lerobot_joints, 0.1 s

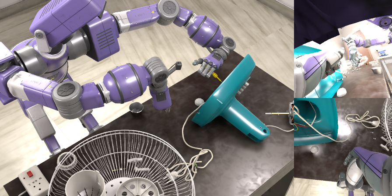R joints 136 -16 -86 61 -77 87 -76, 439 260 88, -61 39 -69, 65 -24 -72, 16, tips 17 25 106, 17 68 107, 6 44 74, -10 40 66. L joints -36 99 40 60 20 97 80, 447 430 79, 12 -84 -54, -45 44 -78, 0, tips 54 -100 78, 23 -46 56, 5 -44 52, -12 -42 47. Torso joints 214. Camera 1203 -369 1143, -55 40 -73, 61 79 -3
{"right_j1.pos": 136.1, "right_j2.pos": -16.0, "right_j3.pos": -86.2, "right_j4.pos": 61.5, "right_j5.pos": -77.3, "right_j6.pos": 86.5, "right_j7.pos": -75.9, "right_grip.pos": 16, "right_thumb_x.pos": 16.8, "right_thumb_y.pos": 25.4, "right_thumb_z.pos": 106.3, "right_index_x.pos": 17.4, "right_index_y.pos": 68.4, "right_index_z.pos": 107.4, "right_middle_x.pos": 6.3, "right_middle_y.pos": 43.5, "right_middle_z.pos": 73.9, "right_ring_x.pos": -9.9, "right_ring_y.pos": 40.0, "right_ring_z.pos": 66.1, "left_j1.pos": -36.0, "left_j2.pos": 98.8, "left_j3.pos": 39.9, "left_j4.pos": 59.7, "left_j5.pos": 20.4, "left_j6.pos": 97.1, "left_j7.pos": 80.3, "left_grip.pos": 0, "left_thumb_x.pos": 54.3, "left_thumb_y.pos": -99.6, "left_thumb_z.pos": 77.9, "left_index_x.pos": 22.9, "left_index_y.pos": -46.0, "left_index_z.pos": 56.1, "left_middle_x.pos": 4.9, "left_middle_y.pos": -43.8, "left_middle_z.pos": 52.0, "left_ring_x.pos": -12.5, "left_ring_y.pos": -42.2, "left_ring_z.pos": 47.3, "t1.pos": 213.5}

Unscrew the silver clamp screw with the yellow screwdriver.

{"right_j1.pos": 136.1, "right_j2.pos": -16.0, "right_j3.pos": -86.2, "right_j4.pos": 61.5, "right_j5.pos": -77.3, "right_j6.pos": 86.5, "right_j7.pos": -75.9, "right_grip.pos": 16, "right_thumb_x.pos": 16.9, "right_thumb_y.pos": 25.6, "right_thumb_z.pos": 105.7, "right_index_x.pos": 17.6, "right_index_y.pos": 68.6, "right_index_z.pos": 107.9, "right_middle_x.pos": 6.3, "right_middle_y.pos": 43.5, "right_middle_z.pos": 74.0, "right_ring_x.pos": -9.9, "right_ring_y.pos": 40.0, "right_ring_z.pos": 66.2, "left_j1.pos": -32.8, "left_j2.pos": 99.6, "left_j3.pos": 39.4, "left_j4.pos": 58.1, "left_j5.pos": 12.1, "left_j6.pos": 98.6, "left_j7.pos": 80.2, "left_grip.pos": 0, "left_thumb_x.pos": 54.9, "left_thumb_y.pos": -99.5, "left_thumb_z.pos": 78.0, "left_index_x.pos": 23.1, "left_index_y.pos": -48.1, "left_index_z.pos": 55.1, "left_middle_x.pos": 4.9, "left_middle_y.pos": -47.6, "left_middle_z.pos": 52.5, "left_ring_x.pos": -13.1, "left_ring_y.pos": -43.9, "left_ring_z.pos": 45.8, "t1.pos": 213.5}
